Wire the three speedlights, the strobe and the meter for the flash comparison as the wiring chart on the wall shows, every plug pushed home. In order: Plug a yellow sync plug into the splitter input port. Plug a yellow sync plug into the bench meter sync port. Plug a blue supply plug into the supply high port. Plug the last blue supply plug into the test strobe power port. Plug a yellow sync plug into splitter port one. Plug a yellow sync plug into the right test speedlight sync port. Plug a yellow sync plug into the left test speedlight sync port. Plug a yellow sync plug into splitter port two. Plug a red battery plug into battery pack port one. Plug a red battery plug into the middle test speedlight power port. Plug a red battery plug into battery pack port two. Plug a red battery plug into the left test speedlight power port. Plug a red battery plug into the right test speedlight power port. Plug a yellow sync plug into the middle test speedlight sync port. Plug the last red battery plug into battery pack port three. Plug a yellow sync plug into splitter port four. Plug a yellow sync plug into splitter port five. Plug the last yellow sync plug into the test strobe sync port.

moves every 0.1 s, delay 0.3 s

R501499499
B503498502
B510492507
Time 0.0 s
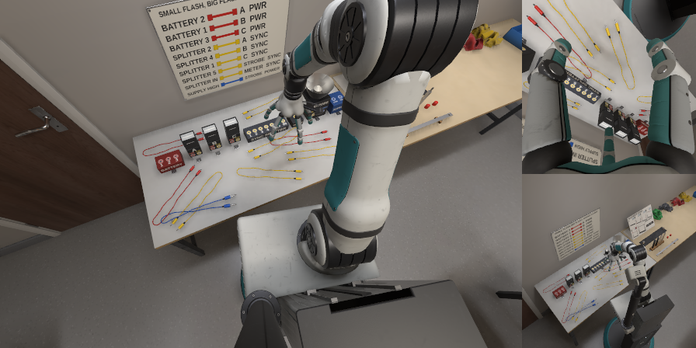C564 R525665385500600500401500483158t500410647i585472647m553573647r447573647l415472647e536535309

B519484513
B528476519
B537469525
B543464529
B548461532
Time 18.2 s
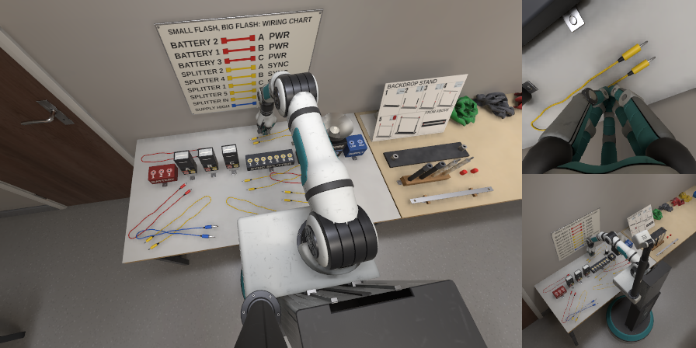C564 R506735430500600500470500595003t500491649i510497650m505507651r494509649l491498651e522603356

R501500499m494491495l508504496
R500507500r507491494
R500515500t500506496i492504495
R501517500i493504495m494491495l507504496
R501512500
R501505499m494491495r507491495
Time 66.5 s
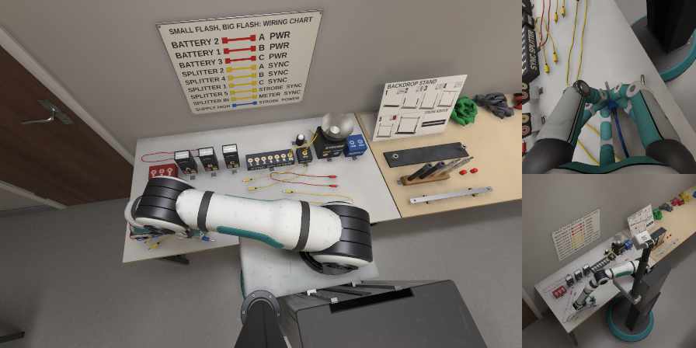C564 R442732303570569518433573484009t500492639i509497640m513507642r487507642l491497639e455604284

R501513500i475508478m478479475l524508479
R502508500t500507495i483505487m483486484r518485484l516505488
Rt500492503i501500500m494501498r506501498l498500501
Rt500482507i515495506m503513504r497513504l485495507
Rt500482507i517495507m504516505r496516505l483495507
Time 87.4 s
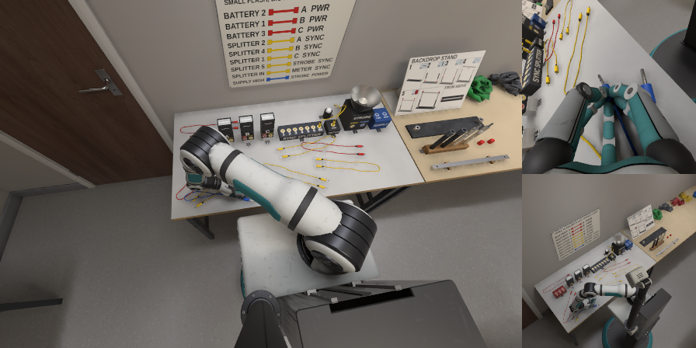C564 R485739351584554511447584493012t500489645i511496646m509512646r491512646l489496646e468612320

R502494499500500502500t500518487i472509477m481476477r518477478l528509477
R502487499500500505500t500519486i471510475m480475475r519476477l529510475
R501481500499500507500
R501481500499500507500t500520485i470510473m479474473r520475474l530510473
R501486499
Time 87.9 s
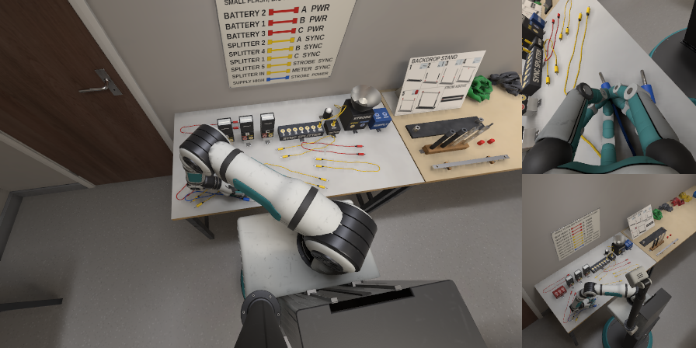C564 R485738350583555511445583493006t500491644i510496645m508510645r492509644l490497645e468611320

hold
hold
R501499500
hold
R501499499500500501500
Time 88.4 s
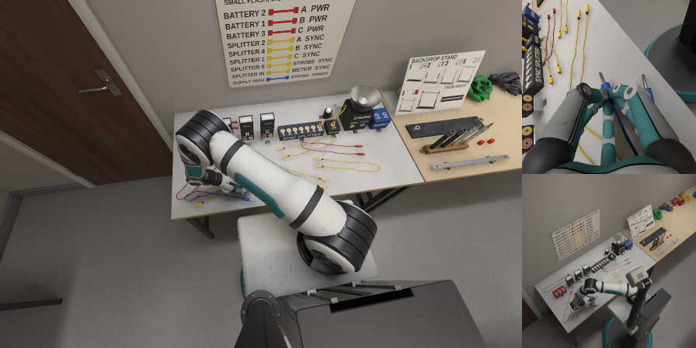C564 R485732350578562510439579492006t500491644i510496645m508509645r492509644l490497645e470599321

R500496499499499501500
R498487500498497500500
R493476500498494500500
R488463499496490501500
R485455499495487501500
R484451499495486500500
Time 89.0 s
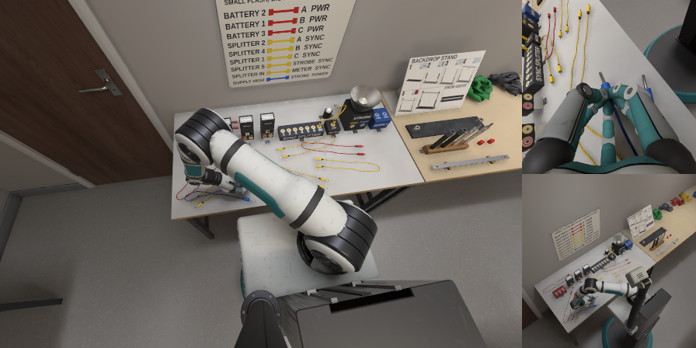C564 R484731350578562510439578491006t500491644i510496645m508509645r492509644l490497645e470597320

R483451499496486500500
R482452500496486501500
R482452500496486501500
R482452500497486501500
R482452499498486502500
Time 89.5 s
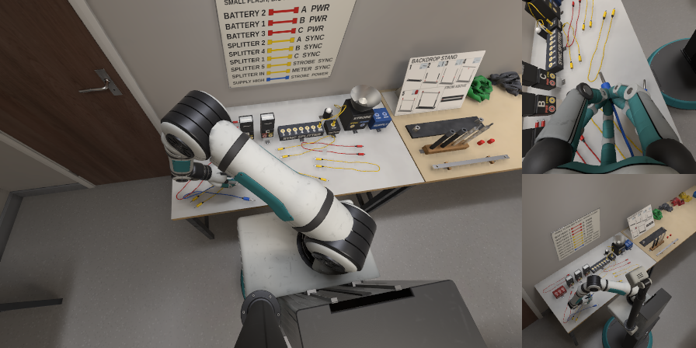C564 R477709351574564522442576472006t500491644i510496645m508509645r492509644l490497645e473577312

R482453499498486502500
R482453500498487502500
R482453500499487502500
R482452500499487502500
R482452499500487502500
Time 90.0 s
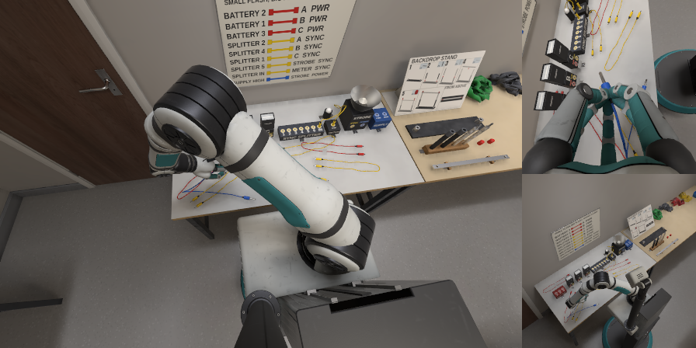C564 R465682352562568538450572452006t500491644i510496645m508509645r492509644l490497645e482557301

R482453499500487502500
R482453500501487502500
R481453500501487502500
R481453500501487502500
R481453500502488502500
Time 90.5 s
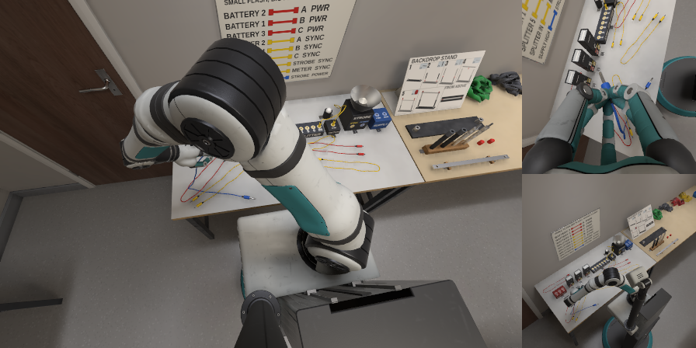C564 R454657352549571550461569439006t500491644i510496645m508509645r492509644l490497645e494543292

R481453500503488502500
R482453500503488502500
R482453500503488501500
R482453500503489501500
R481453500503489501500
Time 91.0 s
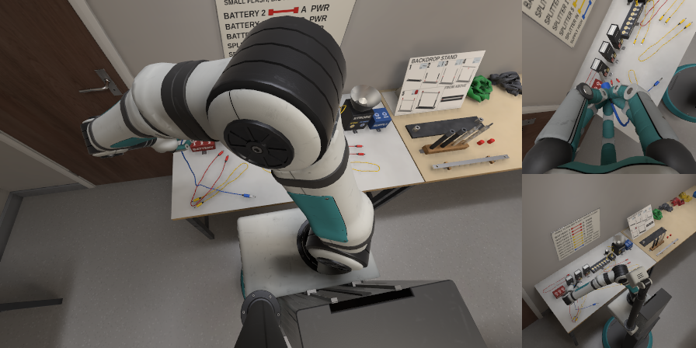C564 R443632353533571562473570434006t500491644i510496645m508509645r492509644l490497645e505535284

R481453500504489501500
R481453500504490501500
R483456500504491501500
R487465501504493501500
R492476501503495501500
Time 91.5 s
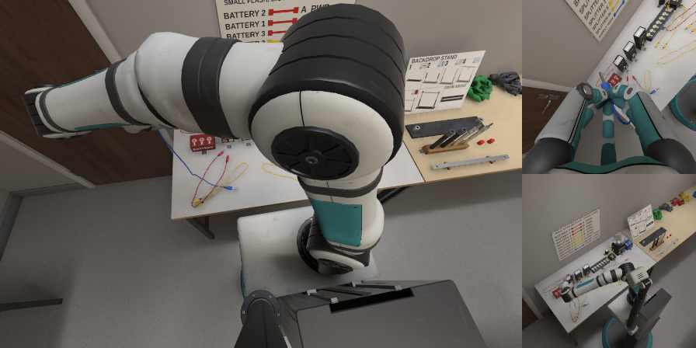C564 R432607353517568571486573433006t500491644i510496645m508509645r492509644l490497645e514532280

R496488500
R500495499
hold
hold
hold
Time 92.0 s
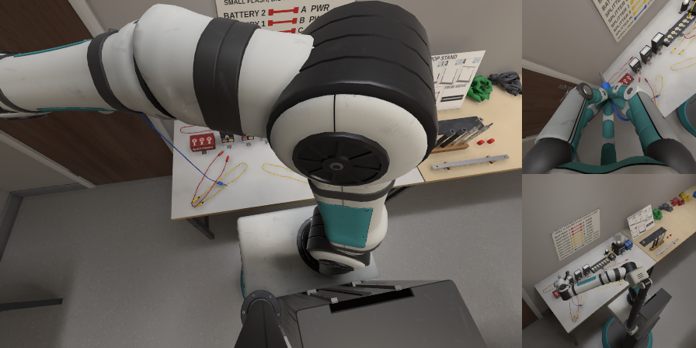C564 R425591354508564576493576436006t500491644i510496645m508509645r492509644l490497645e516531279

hold
hold
hold
hold
hold
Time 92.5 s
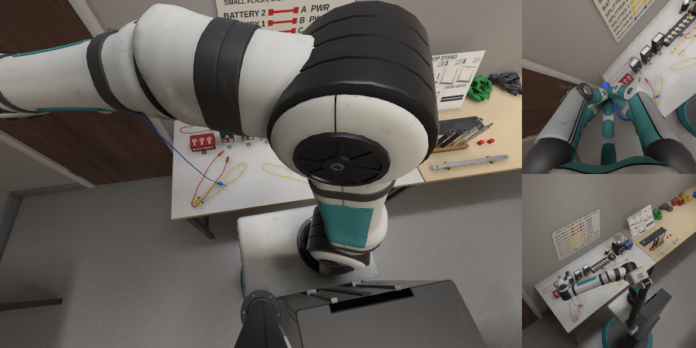C564 R425591354508564576493577436006t500491644i510496645m508509645r492509644l490497645e516531279

hold
R502499500
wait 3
R502491499500500502500
R502482500501500504500
R503472500502500506500
R504465501502500507500
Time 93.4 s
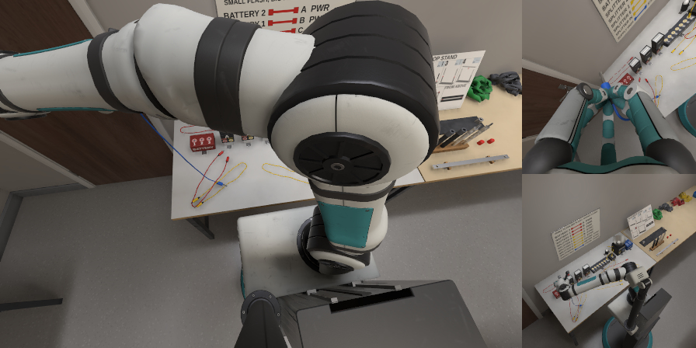C564 R425591354508564576493577436006t500491644i510496645m508509645r492509644l490497645e516531279

R505461501502500508500
R506461500503500508500
R507462499503501508500
R508463499503501508500
R508470500502500507500
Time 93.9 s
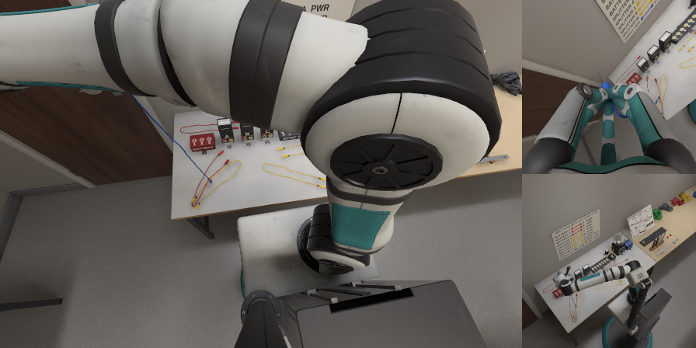C564 R426576354501563578484577438006t500491644i510496645m508509645r492509644l490497645e523529277

R506478500501500505500
R504488500
hold
hold
hold
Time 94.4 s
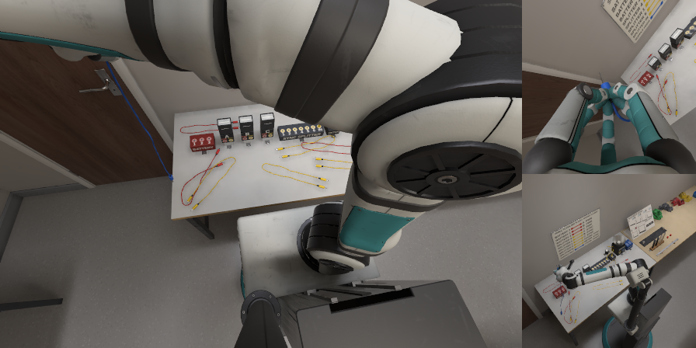C564 R428561354494559580475577441006t500491644i510496645m508509645r492509644l490497645e530528275

hold
hold
B499495500
B497487500
B495478500
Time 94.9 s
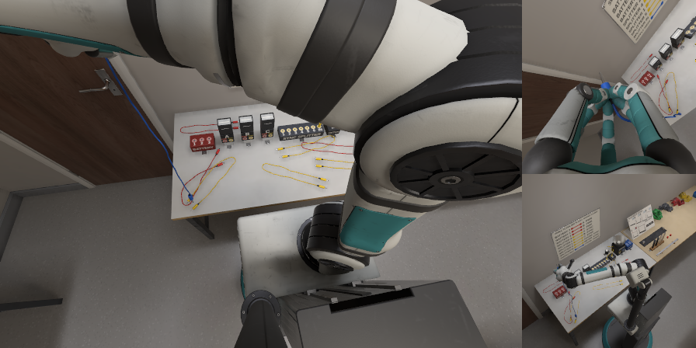C564 R428559354494559580474577441006t500491644i510496645m508509645r492509644l490497645e530527275

B493470500
B492461500
B490454500
B488448500
B487443500
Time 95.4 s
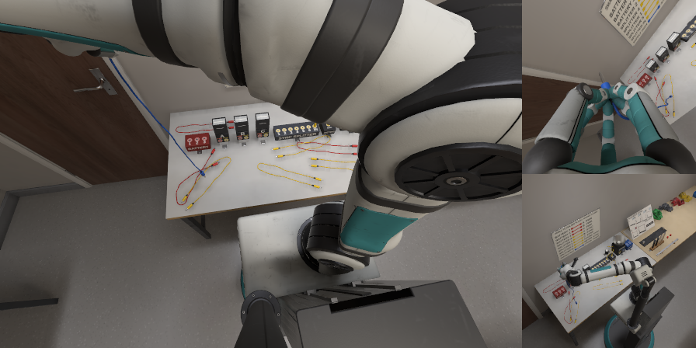C564 R429559354494559580474577442006t500491644i510496645m508509645r492509644l490497645e532527275

B487439500
B486436500
R501499500 B486435501
B486435501
B486436500
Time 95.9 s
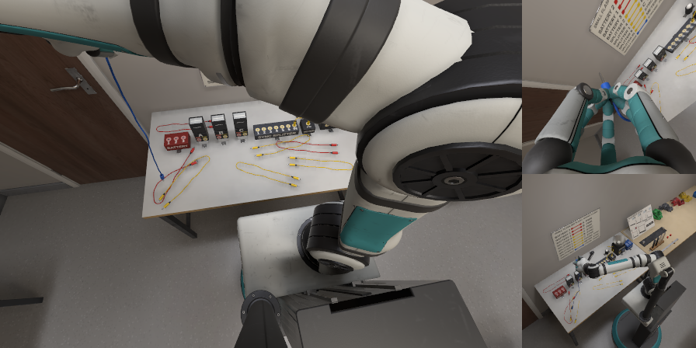C564 R429559354494559580474577442006t500491644i510496645m508509645r492509644l490497645e531527275

B486438500
B487443500
B488448500
B490454500
B491461500
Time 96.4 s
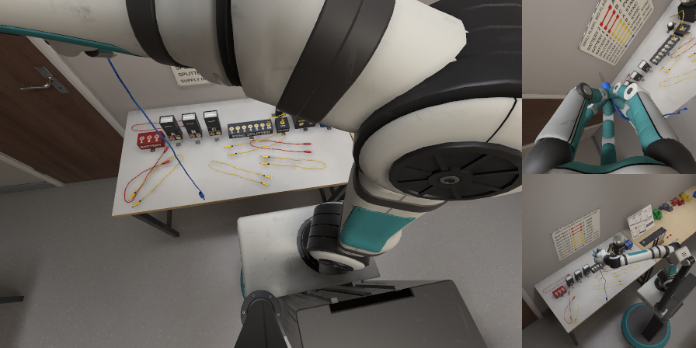C564 R428559354494559580474577441006t500491644i510496645m508509645r492509644l490497645e530528275

B493469500
B495478500
B497487500
hold
hold
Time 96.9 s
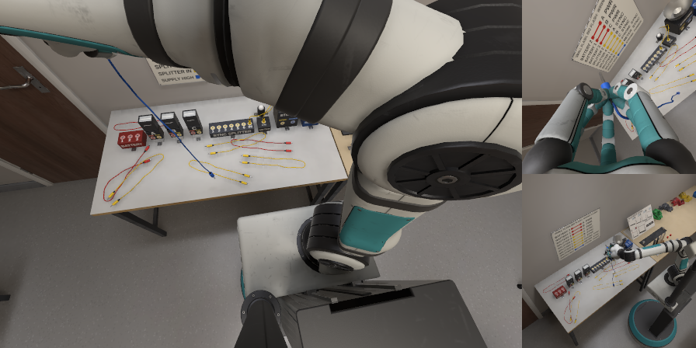C564 R428559354494559580474577441006t500491644i510496645m508509645r492509644l490497645e529528275

hold
hold
hold
hold
hold
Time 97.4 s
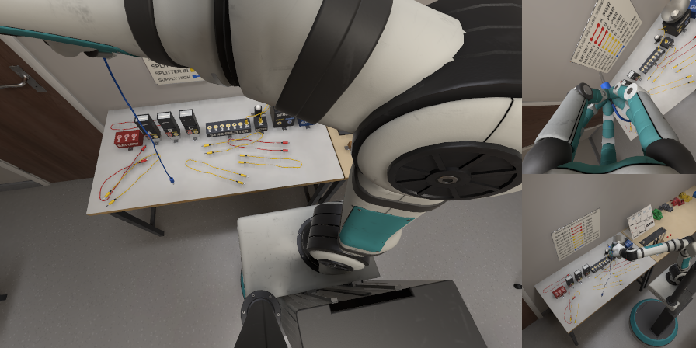C564 R428559354494559580474577441006t500491644i510496645m508509645r492509644l490497645e530528275

hold
hold
hold
hold
hold
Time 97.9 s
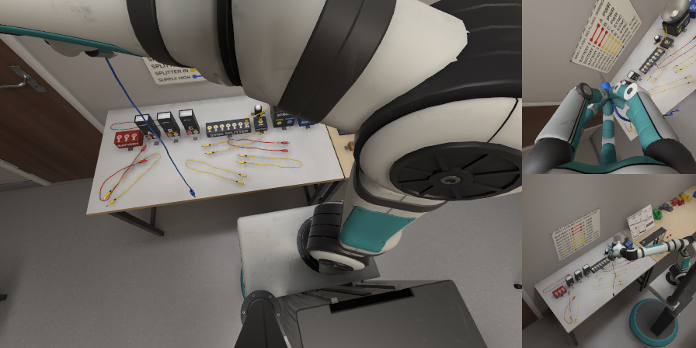C564 R428559354494559580474577441006t500491644i510496645m508509645r492509644l490497645e530527275

hold
hold
hold
hold
hold
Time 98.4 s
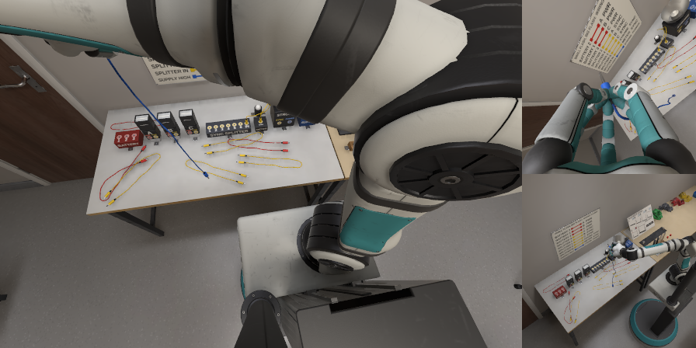C564 R428559354494559580474577441006t500491644i510496645m508509645r492509644l490497645e530527275

hold
hold
hold
hold
hold
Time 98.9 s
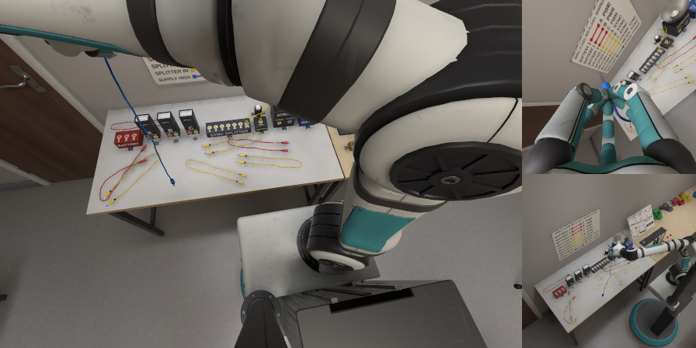C564 R428559354494559580474577441006t500491644i510496645m508509645r492509644l490497645e530527275

hold
hold
hold
hold
hold
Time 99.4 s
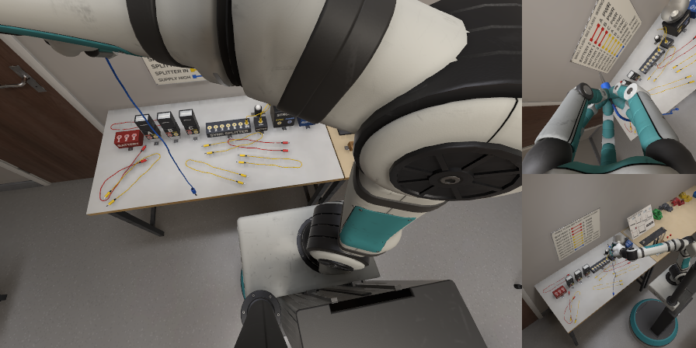C564 R428559354494559580474577441006t500491644i510496645m508509645r492509644l490497645e530527275

hold
R512499506500502500500
R523499514499505501500
R536498523498508502500
R545498528496510503500
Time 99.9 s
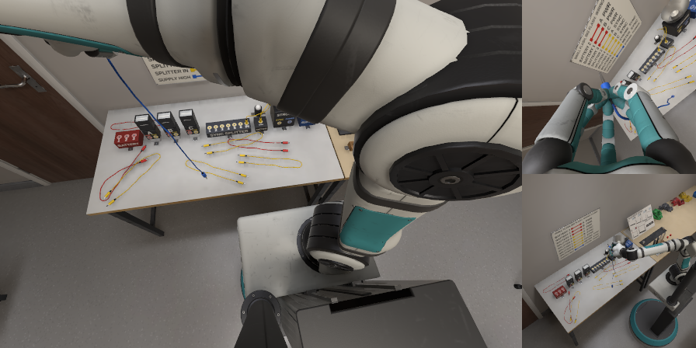C564 R428559354494559580474577441006t500491644i510496645m508509645r492509644l490497645e530527275

R550498530495511505500
R551499530495512506500
R551499528495512507500
R551499527495513508500
R552499526496513508500
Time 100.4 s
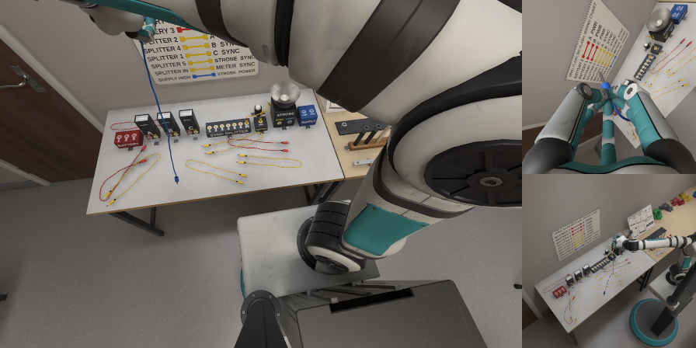C564 R447559366502563577462572442006t500491644i510496645m508509645r492509644l490497645e538527273

R553500526496514508500
R554500524496514509500
R554501523496514510500
R554501521497515510500
R555501519497515510500
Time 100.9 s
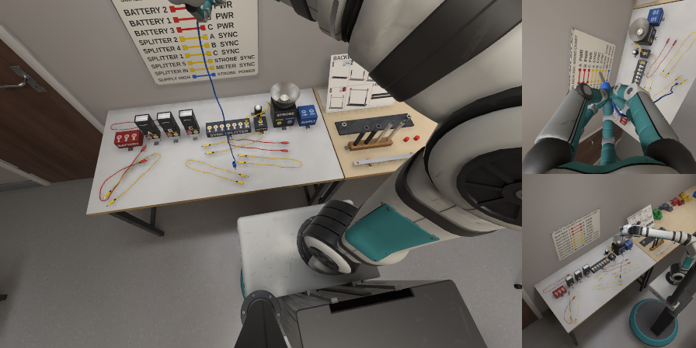C564 R474559381510571570439560448006t500491644i510496645m508509645r492509644l490497645e543527269

R556502517497515510500
R557503515498515510500
R557504512499515510500
R558505510499516511500
R558507508499516511500
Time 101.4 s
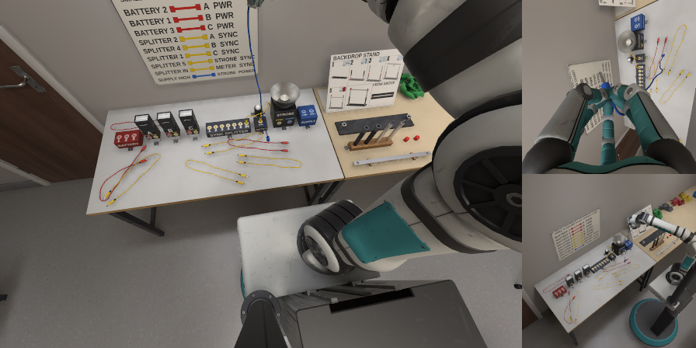C564 R503560392513578562417543464006t500491644i510496645m508509645r492509644l490497645e544527266

R558508506499516510500
R557510503499516510500
R557512501500516510500
R557515500500516510500
R556517499500516511500
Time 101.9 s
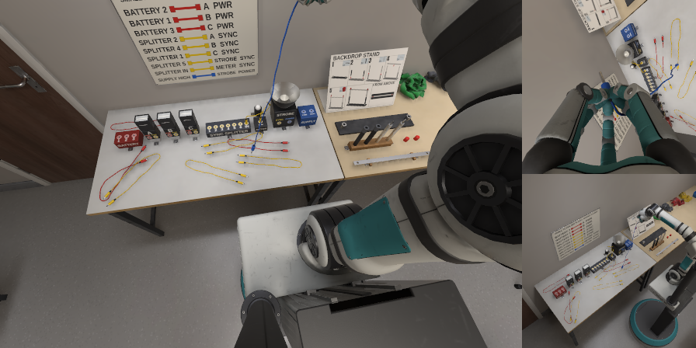C564 R533564398514582556403524489006t500491644i510496645m508509645r492509644l490497645e542527263

R555520498499516511500
R554523497499516510500
R551527496499516511500
R549530495499515511500
R547534495499515511500
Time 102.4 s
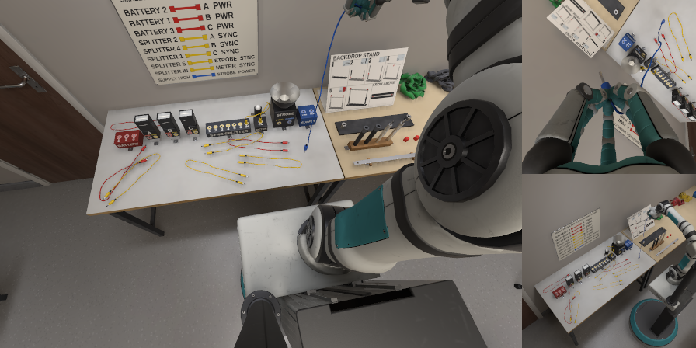C564 R563573398512585551402503518006t500491644i510496645m508509645r492509644l490497645e540527266

R544537495498515511500
R540540497498514512500
R537543498498513512500
R534547501498512512500
R530549503498511512500
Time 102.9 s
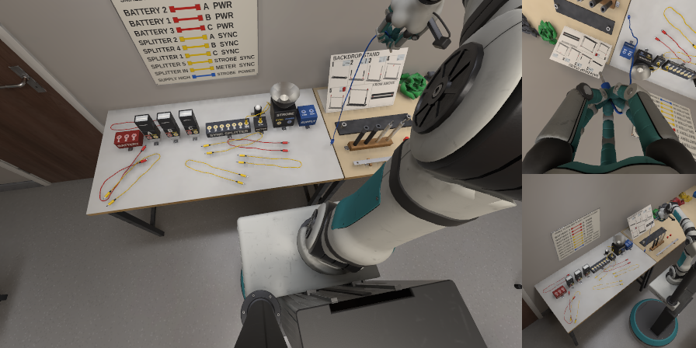C564 R588590396507589546412484545006t500491644i510496645m508509645r492509644l490497645e542527274

R525550507498510512500
R520551512498510512500
R513552518499508511500
R507551522499506510500
R501549526500505509500
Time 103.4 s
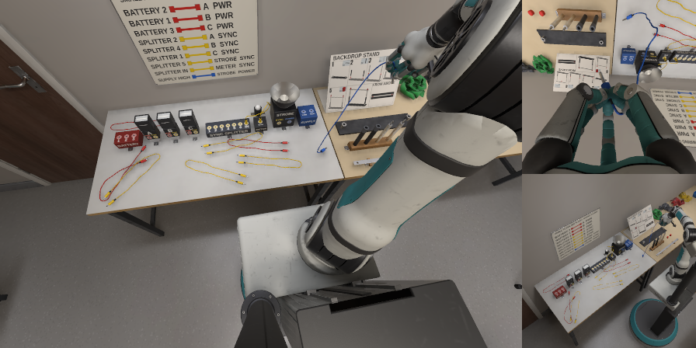C564 R604613396497591542427469562006t500491644i510496645m508509645r492509644l490497645e553530290

R496548529500504509500
R491545531501503508500
R487543532501502507500
R483541533501501507500
R479539535502501506500
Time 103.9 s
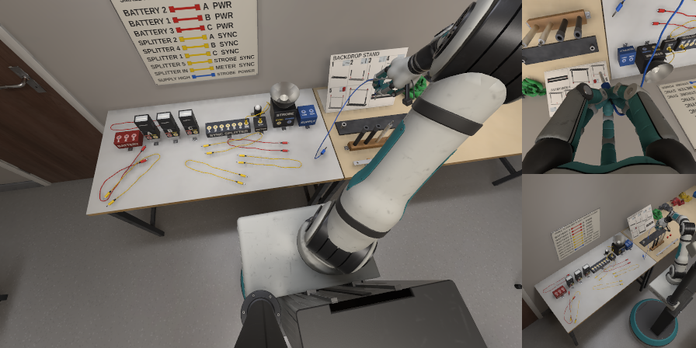C564 R608644410483590541444457571006t500491644i510496645m508509645r492509644l490497645e567540310

R476536535502500505500
R473534535502500504500
R471533535503499504500
R469532535503498504500
R467530536503497503500
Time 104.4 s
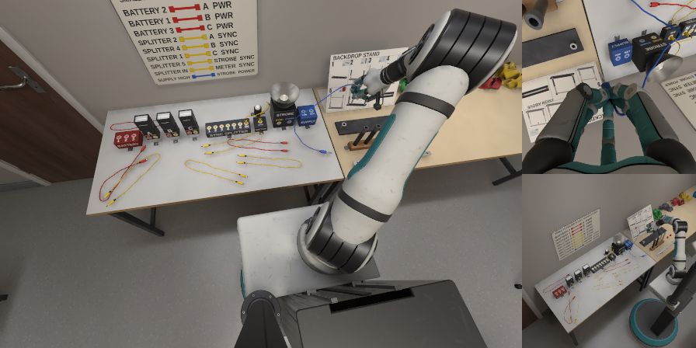C564 R598666428473587542452450572006t500491644i510496645m508509645r492509644l490497645e573556328

R466528536504497502500
R466529535504496501500
R469532533503496500500
R475540526502496500500
R482545517501497500500
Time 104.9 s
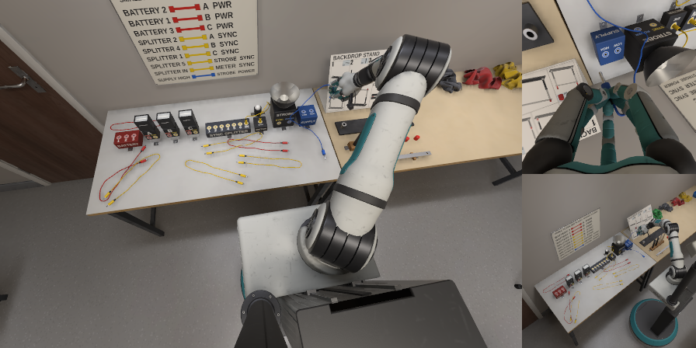C564 R582684447466583544453444568006t500491644i510496645m508509645r492509644l490497645e571573343

R491541508
R496529502500500500500
R499514500
R499504499
R500499499
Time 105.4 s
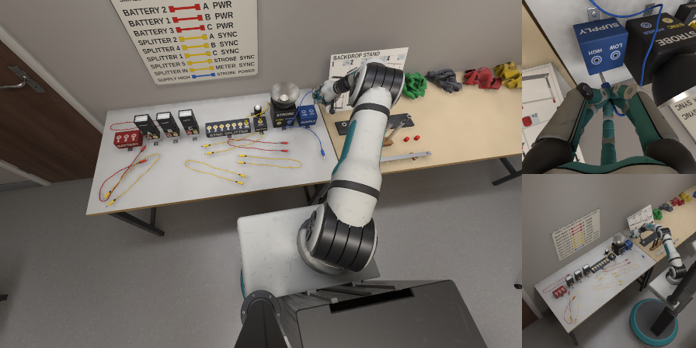C564 R571706459463582543449443565006t500491644i510496645m508509645r492509644l490497645e568595352

hold
hold
hold
R499498499
R498498499
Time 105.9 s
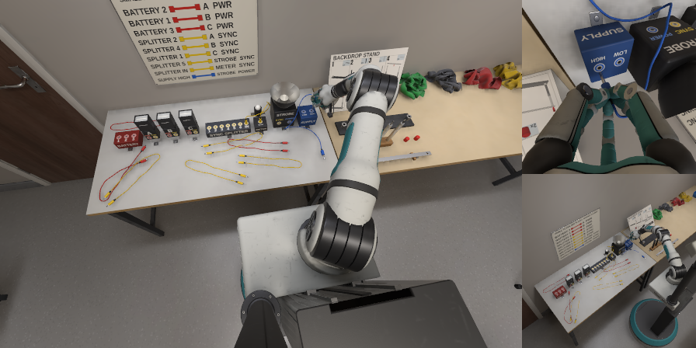C564 R571710459463582543449443565006t500491644i510496645m508509645r492509644l490497645e568599353

hold
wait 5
R500503498502499501500
R500506498504499502500
R500507498
R500504499
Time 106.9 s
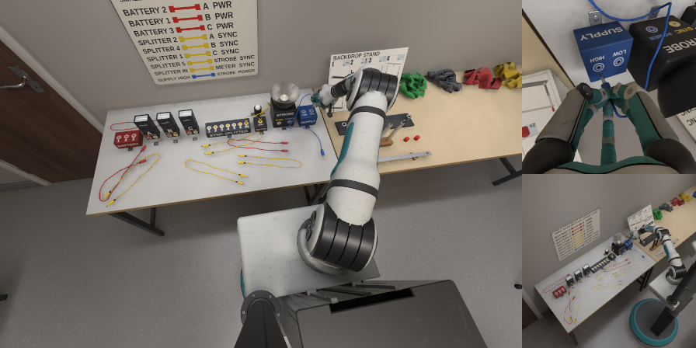C564 R570710459463582543449443565006t500491644i510496645m508509645r492509644l490497645e568599353

R500503499
R500503499
R500503499
R499503499
R499502499
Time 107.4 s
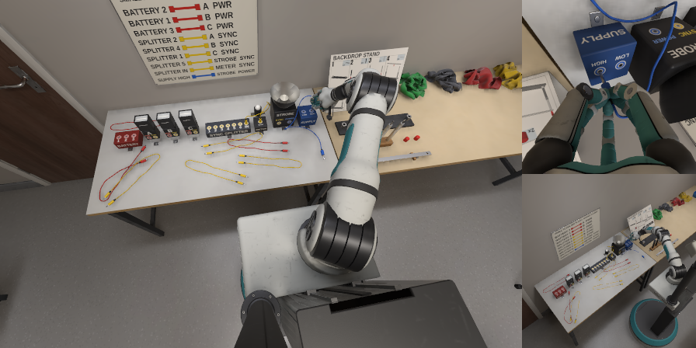C564 R571713459461580545450440562006t500491644i510496645m508509645r492509644l490497645e569601353

hold
hold
R500502499
R500505499
R500506499
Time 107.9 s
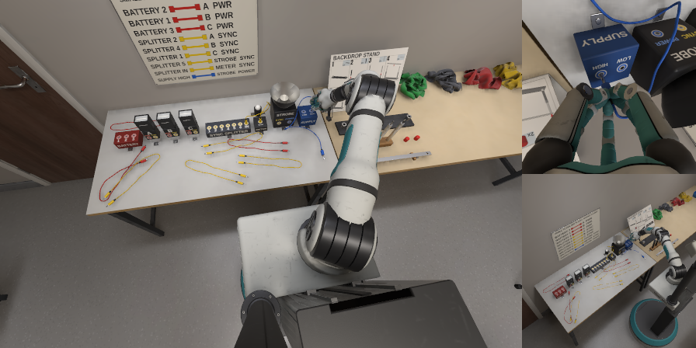C564 R570715459461580545450440562006t500491644i510496645m508509645r492509644l490497645e569603354

R500506498
R500509498
R500511499
R500509499t500521484i469510472m479473472l531510472
R500511498
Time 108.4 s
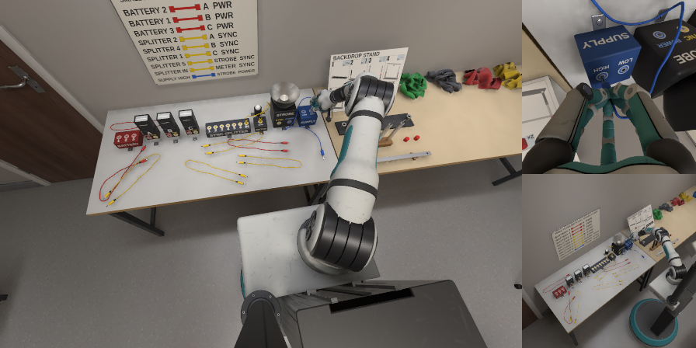C564 R571717460461580546450440562006t500492643i510497645m508510645r492509644l490497645e569604354

R500514499r521474473
R500516499
R500517499
R500514499
R500511499500501499500t500519486i470510474m479473474r520475475l530509474
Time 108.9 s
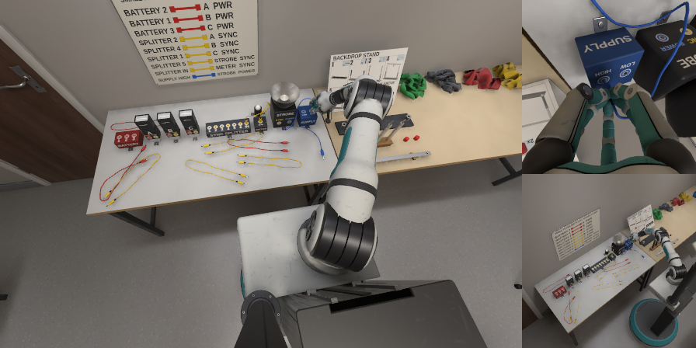C564 R571719460461579546450439562006t500492643i510497645m508510645r492509644l490497645e570607355

R500510499t500520486i469510473m479473473r520474474l531509473
R500506499t500519487i471509475m480474475r519475476l529509475
R500501499t500515490i475508480m483478480r517479481l525507480
R500498499t500511493i480506486m485482485r514483486l520506486
R500496499
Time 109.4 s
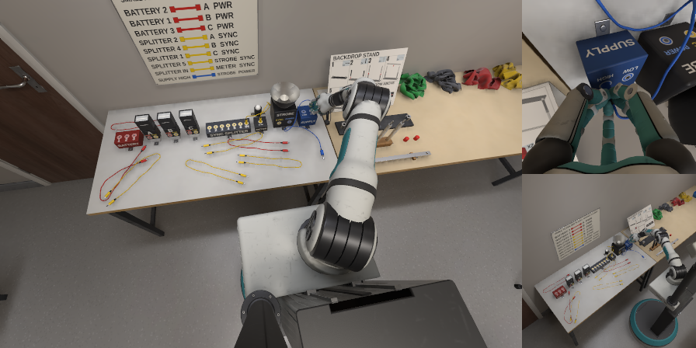C564 R571721460461579547450439562006t500492643i510497645m508510645r492509645l490498645e570609356

Rt500513492i479507485m485481484r514483485l521506485
Rt500514491i477508483m484480483r515482484l522507483
Rt500515490i476508482m483479482r516481483l524507482
Rt500516489i475508481m483479481r516480482l524508481
Rt500517488i474509479m482478479r517479480l525508479
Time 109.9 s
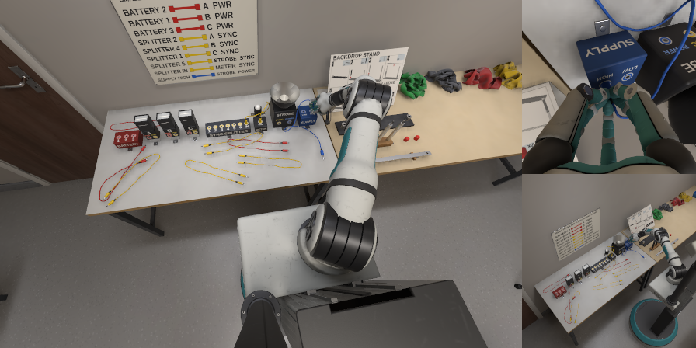C564 R570721459461580546450440562007t500491644i510496645m509510646r492509645l490497645e569607354

R500500499t500516489i475509480r517480481l525508480
R500503499i476509481m483479481r516481482l524508481
Rt500509494i483506488m487486487r512487488l516505488
R500503499t500495499i499501497m497499496r502500497l500500497
Rt500486502i511497501m504509500r495510501l489496501
Rt500486503i513496502m505510501r494511502l487495502
Ri513496502m505510502r493511503l489496503
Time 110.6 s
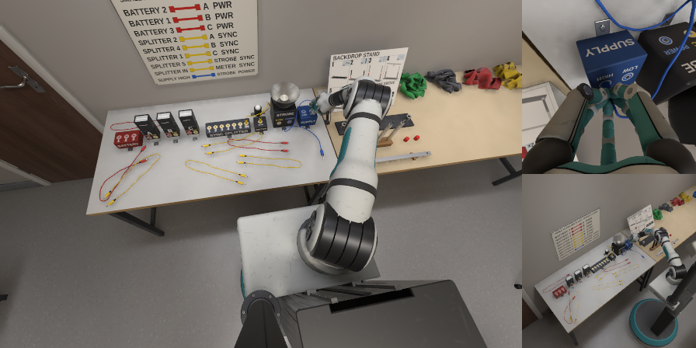C564 R571721460462580546450440562006t500491644i510496645m509509646r492508645l490497645e569608355

Ri506498501r497505502
Ri501500500m501501500
Rm500499500r501499500
hold
hold
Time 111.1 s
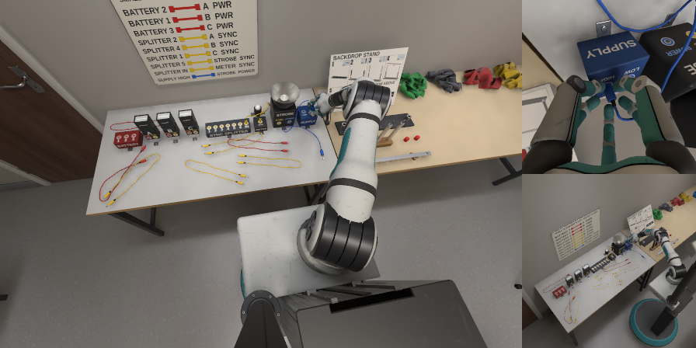C564 R570722459462580546450440562033t500477647i524492646m514520646r485520647l478493647e569608354

R500498499
R500497499
R500497499
R500497499
R500497499
R499496499
R499494498
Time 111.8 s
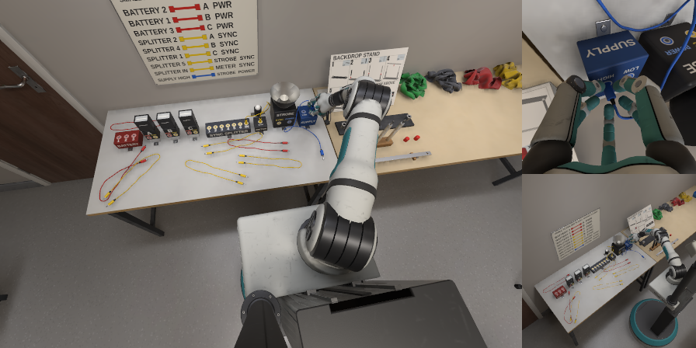C564 R571721459462580546450440562032t500476647i523493646m514520646r486519647l477492647e569608354

R499491498
R500487499
R500484499t500498500i501499500m501501500r499501500l499500500
R500482499t500496500i504499500m502503500r497503500l496499500
R500482499
